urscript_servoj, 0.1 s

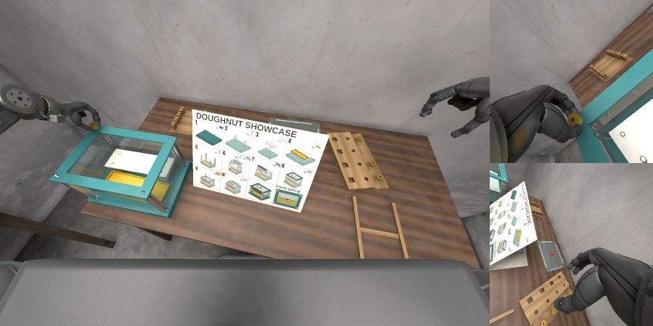R joints 116 101 -93 118 100 -75 -7, 393 -410 390, 0 0 -100, 91 42 0, 53, tips 12 7 105, 20 72 105, 5 72 105, -8 34 55, -18 33 51. L joints 64 75 -72 73 97 -45 -19, 552 511 211, 1 1 -100, -98 19 -1, 17, tips 12 -24 104, 19 -53 105, 6 -55 105, -9 -36 47, -18 -35 43. Torso joints 792. Base. Head 0 58. Camera 121 0 667, 52 0 -85, 0 -100 0
servoj([2.0174, 1.7682, -1.6296, 2.0549, 1.7535, -1.3015, -0.1264]) # right
rq_move(87) # right
set_thumb([0.012, 0.007, 0.105]) # right
set_index([0.020, 0.072, 0.105]) # right
set_middle([0.005, 0.072, 0.105]) # right
set_ring([-0.008, 0.034, 0.055]) # right
set_little([-0.018, 0.033, 0.051]) # right
servoj([1.1162, 1.3098, -1.2539, 1.2822, 1.6862, -0.7868, -0.3281]) # left
rq_move(200) # left
set_thumb([0.012, -0.024, 0.104]) # left
set_index([0.019, -0.053, 0.105]) # left
set_middle([0.006, -0.055, 0.105]) # left
set_ring([-0.009, -0.036, 0.047]) # left
set_little([-0.018, -0.035, 0.043]) # left
set_torso([0.792])
set_base([0.000, 0.000, 0.0000])
set_head([0.0002, 1.0184])

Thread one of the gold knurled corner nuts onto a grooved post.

set_little([-0.017, 0.033, 0.050]) # right
servoj([1.1099, 1.3056, -1.2543, 1.2751, 1.6897, -0.7795, -0.3345]) # left
rq_move(247) # left
set_thumb([0.014, -0.043, 0.098]) # left
set_index([0.018, -0.043, 0.101]) # left
set_middle([0.005, -0.047, 0.101]) # left
set_little([-0.017, -0.034, 0.044]) # left
set_base([0.000, 0.000, 0.0002])
